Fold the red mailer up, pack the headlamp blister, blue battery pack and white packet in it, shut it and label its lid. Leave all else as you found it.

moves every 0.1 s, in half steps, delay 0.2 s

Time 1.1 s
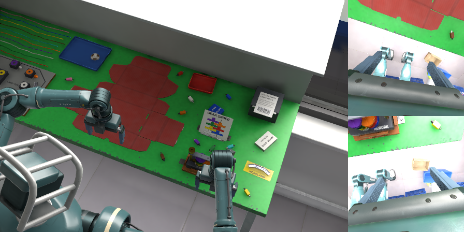C554 R546848426500600501595500469110e541811353 L452835474500600500595500470110e377792478

hold
R500494500 L500494500
R500482500e500482500 L500482500e500482500
R500464500e500464500 L500464500e500464500
R500450500e500450500 L500452500e500452500
R500446500e500446500 L500448500e500452498
R500452500e500452500 L500450500e500454498
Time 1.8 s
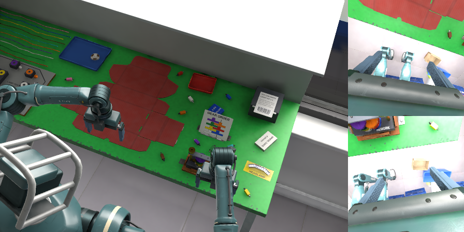C554 R546843426500600501595500469110e541807353 L452829474500600500595500470110e377788478

R500458500e500458500 L500456500e500458500
R500468500e502466500 L500466500e500462502
R500482500e502482500 L500484500e498476502
hold
hold
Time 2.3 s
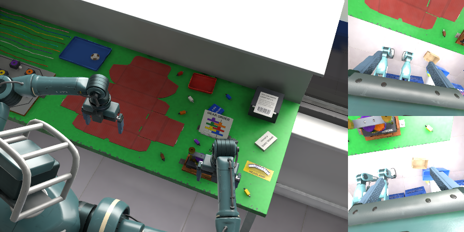C554 R546831426500600501595500469110e541795353 L452818474500600500595500470110e377776478

R500500500
hold
R503500504502500500489
R523508549527490491500
R549516603560476481484
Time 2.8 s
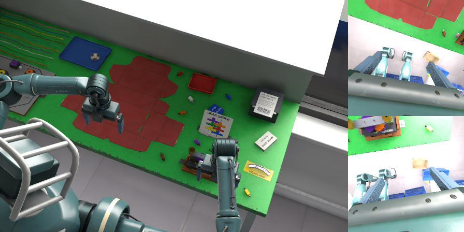C554 R546831426500600501595500469109e541795353 L452818474500600500595500470110e377775478

R567508636576468470500
R572490644580468461487
R572462640579472451500e496566511
R571444634577476444487e495560517
R570422618574482434500e494556523
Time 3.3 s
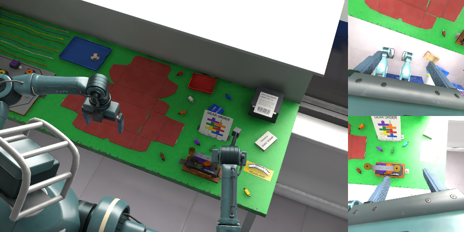C554 R560832455516582554599489489077e542809354 L452818474500600500595500470110e377775478

R563410603570488427487 L500500500
R554398584563494422500
R543392568559500418487
R528392552552506416500
R511396539547512412486
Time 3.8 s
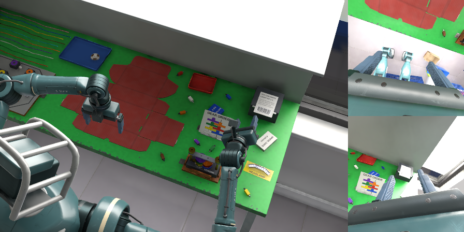C554 R577809481539518590577440479051e540825361 L452818474500600500595500470110e377775478

R495402529543516411500
R480412522539520410486
R465428518532522409500
R453446519528522408487
R443472520522518407500e462514574
